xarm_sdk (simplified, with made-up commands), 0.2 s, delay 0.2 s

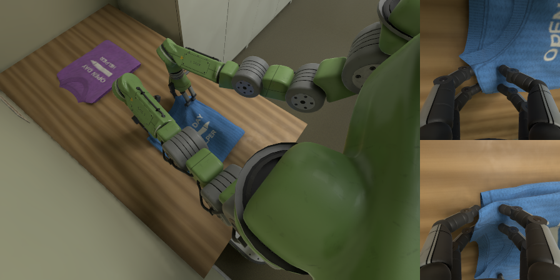R 586 -79 768, -16 -1 -99, -99 -3 16, 28, tips 18 -22 147, 18 22 146, -18 22 147, -18 -22 147. L 578 120 767, -16 -1 -99, -99 -3 16, 26, tips 19 21 146, 18 -21 146, -18 -21 146, -18 21 147. Base. Camera 136 287 1576, 26 -32 -91, -76 -65 1
right.set_servo_cartesian([585.6, -78.8, 767.6, 171.0, -0.2, -88.3])
right.set_gripper_position(188)
right.move_thumb(18.3, -22.1, 146.8)
right.move_index(18.4, 21.8, 146.4)
right.move_middle(-18.4, 21.6, 146.8)
right.move_ring(-18.4, -21.8, 146.8)
left.set_servo_cartesian([578.4, 120.0, 767.2, 170.8, -0.1, -88.1])
left.set_gripper_position(173)
left.move_thumb(18.5, 20.8, 146.5)
left.move_index(18.4, -20.9, 146.4)
left.move_middle(-18.4, -21.5, 146.3)
left.move_ring(-18.4, 21.0, 146.5)
base.move(0.0, 0.0, 0.0)

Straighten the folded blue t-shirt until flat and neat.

right.set_servo_cartesian([599.6, -79.0, 770.8, 177.7, -0.2, -88.3])
right.set_gripper_position(260)
right.move_thumb(18.3, -28.8, 146.9)
right.move_index(18.4, 28.9, 146.5)
right.move_middle(-18.4, 28.9, 146.9)
right.move_ring(-18.4, -28.6, 146.9)
left.set_servo_cartesian([592.6, 120.1, 770.4, 177.5, -0.1, -88.1])
left.set_gripper_position(255)
left.move_thumb(18.5, 28.5, 146.5)
left.move_index(18.4, -28.6, 146.5)
left.move_middle(-18.4, -28.8, 146.3)
left.move_ring(-18.4, 28.9, 146.6)
